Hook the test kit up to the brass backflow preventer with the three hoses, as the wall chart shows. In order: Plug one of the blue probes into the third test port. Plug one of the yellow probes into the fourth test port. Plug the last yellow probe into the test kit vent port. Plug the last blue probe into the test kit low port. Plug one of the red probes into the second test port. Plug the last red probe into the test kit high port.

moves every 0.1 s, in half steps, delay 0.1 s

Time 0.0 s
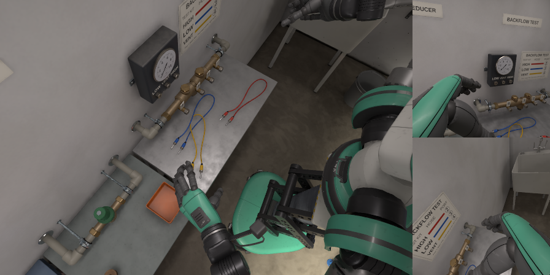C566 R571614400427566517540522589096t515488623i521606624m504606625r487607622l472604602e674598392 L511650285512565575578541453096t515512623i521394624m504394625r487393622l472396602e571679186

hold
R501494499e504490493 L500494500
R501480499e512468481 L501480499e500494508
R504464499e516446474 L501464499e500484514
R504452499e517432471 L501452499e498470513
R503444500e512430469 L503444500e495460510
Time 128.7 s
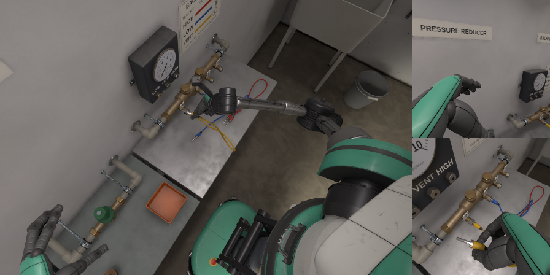C566 R503682354446582482533540586001t516535624i516557625m507545563r490543556l478542551e601662344 L449625252522565573571541442096t515512623i521394624m504394625r487393622l472396602e495659151

R490470534485532493500
R486472534485530493500
R481480530487524494500e455478507
R478484526490518496500e466470512
R480490523495512497500e475476510
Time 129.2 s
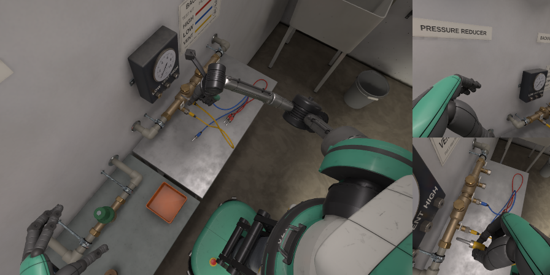C566 R500676363446583485555548568001t516535624i516557625m507545563r490543556l478542551e589657345 L449625252522565573571541442096t515512623i521394624m504394625r487393622l472396602e495659151

R485494516498506499500
hold
R497496501
R500498500
hold
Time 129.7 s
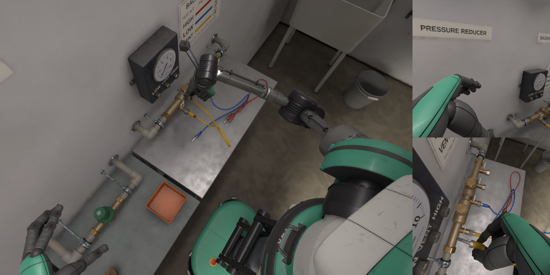C566 R497674365446583486558549565001t516535624i516557625m507545563r490543556l478542551e586656346 L449625252522565573571541442096t515512623i521394624m504394625r487393622l472396602e494659151

hold
hold
R496498502502498504500
R490498505505496508500
R481498507507494514500
R477500509509492515500
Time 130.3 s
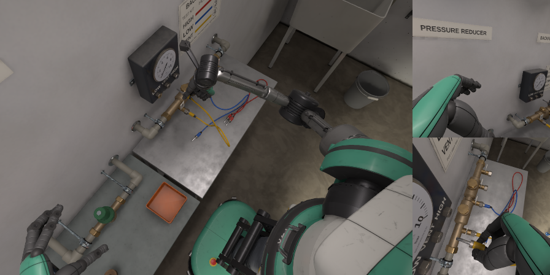C566 R496674366443581487555549567001t516535624i516557625m507545563r490543556l478542551e587656346 L449625252522565573571541442096t515512623i521394624m504394625r487393622l472396602e494659151

R480500509509492515500
R487498506507494512500
R493498503
hold
hold
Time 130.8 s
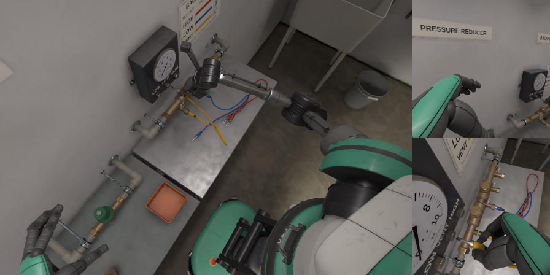C566 R492674368436576489547550573001t516535624i516557625m507545563r490543556l478542551e589657345 L449625252522565573571541442096t515512623i521394624m504394625r487393622l472396602e494659151

hold
R500502500
R500506500
R500508500
R501506498
R501504498
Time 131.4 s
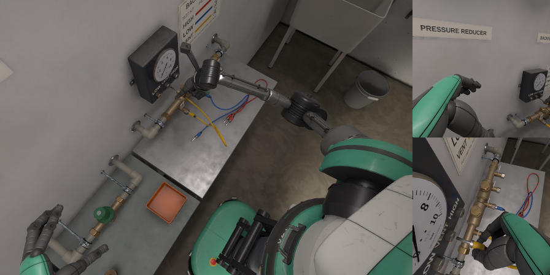C566 R491676368436576489547550573001t517535624i516557625m507545563r490543556l478542551e589658345 L449625252522565573571541442096t515512623i521394624m504394625r487393622l472396602e494659151

hold
hold
Rt503524490i504477490
hold
R498498503
R495496504
